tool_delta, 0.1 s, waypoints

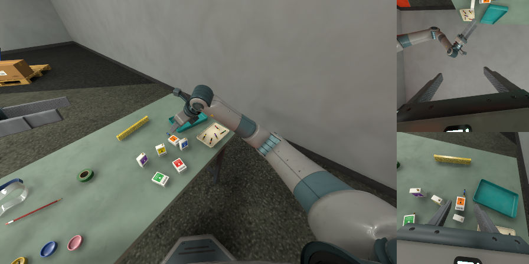R -101 454 493, -43 82 37, 62 -2 78, 70. L -331 184 262, 81 7 58, -58 26 77, 128. Camera 612, 0 71 70, 100 0 0

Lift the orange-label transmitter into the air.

R475494541500500500500 L500499500500500500500
